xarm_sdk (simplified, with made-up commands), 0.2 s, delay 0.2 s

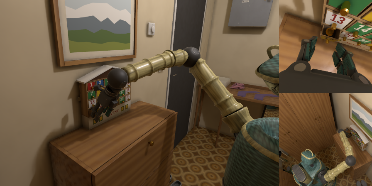R 787 -24 99, 48 -15 -86, -28 -96 1, 60. Camera 368 634 468, 30 -90 -32, -94 -33 3
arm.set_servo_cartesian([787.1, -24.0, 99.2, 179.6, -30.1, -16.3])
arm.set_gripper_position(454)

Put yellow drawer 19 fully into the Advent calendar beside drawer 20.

arm.set_servo_cartesian([788.5, -24.5, 99.4, 179.6, -30.1, -16.3])
arm.set_gripper_position(220)
